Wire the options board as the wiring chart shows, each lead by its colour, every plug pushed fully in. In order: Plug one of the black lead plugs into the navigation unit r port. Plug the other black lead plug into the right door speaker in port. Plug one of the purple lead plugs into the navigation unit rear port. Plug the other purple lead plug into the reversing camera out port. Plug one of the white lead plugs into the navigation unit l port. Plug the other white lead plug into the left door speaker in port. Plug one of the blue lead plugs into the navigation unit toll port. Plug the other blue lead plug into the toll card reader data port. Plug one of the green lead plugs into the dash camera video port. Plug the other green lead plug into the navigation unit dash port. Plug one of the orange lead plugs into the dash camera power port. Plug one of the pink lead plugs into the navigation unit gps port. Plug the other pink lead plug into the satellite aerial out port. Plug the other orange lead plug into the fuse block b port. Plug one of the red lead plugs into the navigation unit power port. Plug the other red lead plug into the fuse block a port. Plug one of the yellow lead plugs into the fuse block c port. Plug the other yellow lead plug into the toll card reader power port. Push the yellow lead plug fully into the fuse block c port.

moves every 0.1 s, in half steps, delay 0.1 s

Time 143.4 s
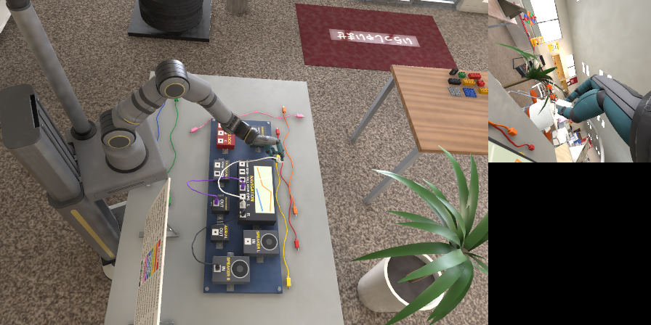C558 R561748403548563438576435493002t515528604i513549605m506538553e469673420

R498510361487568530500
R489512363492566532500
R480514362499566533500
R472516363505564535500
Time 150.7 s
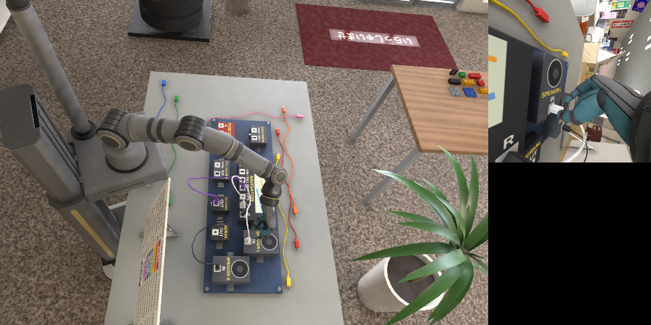C558 R542770345442573465553501415012t513522604i513557605m506536559e484699392

R547470635496476495500m500500502
R537478648495472493500m500500502
R527482654494470492500
R518484660493470490500
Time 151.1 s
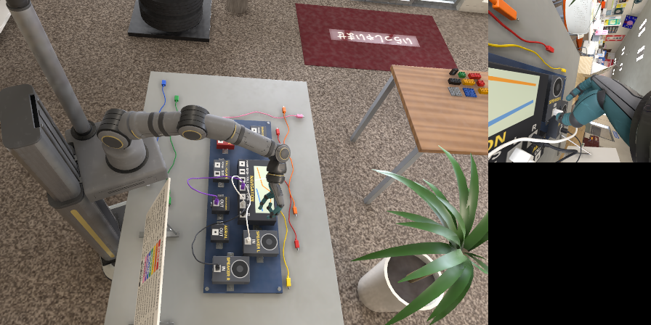C558 R550765364448574457562498422019t512518604i513561605m506536562e485696401

R508486661494470487500
R500490662494472485500
R490490660495472483500
R484492660496472480500
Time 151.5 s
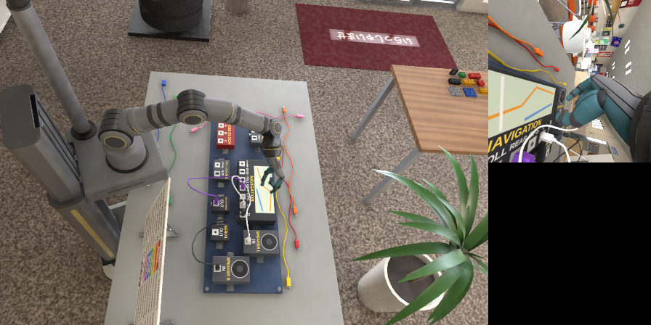C558 R552764387461575447573491433019t512518604i513561605m506536562e483691411

R476492657498472475500
R467494657499470474500
R457496655500470471500e457466567
R449498652504468470500
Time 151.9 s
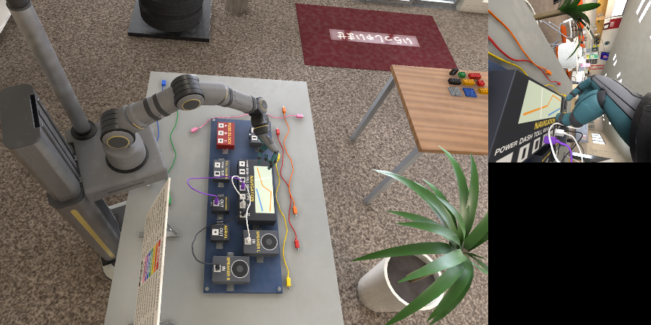C558 R549763411479578441581480444019t512518604i513562605m506536562e479686421

R440498647505468467500
R432500644510468467500
R424500639513468466500
R418502635518466466500
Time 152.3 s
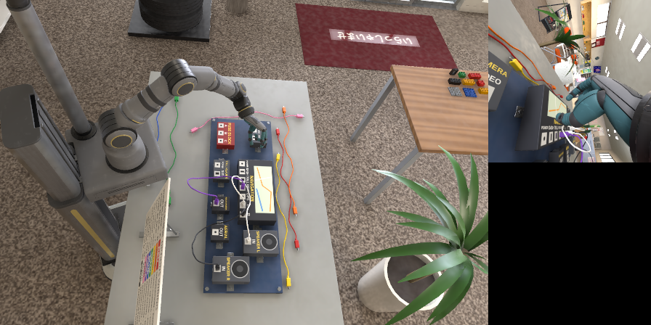C558 R541763433502581442584467458019t512518604i513562605m506536562e472681430

R411504629522464466500
R404506624527464466500
R397510618530462469500
R393510613534462472500
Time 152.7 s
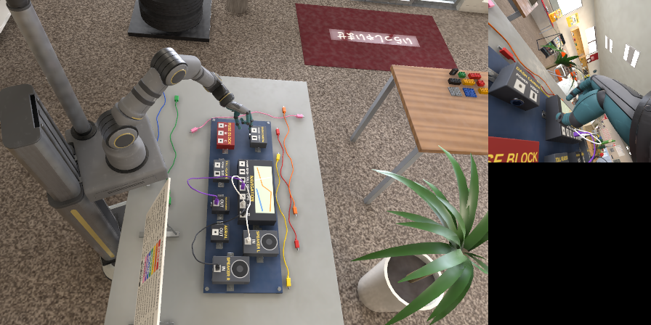C558 R529763453527584453584456469019t512518604i513562605m506536562e465677436

R388512607538462477500
R385512601543462479500
R381512596547462483500
R378514591549462487500
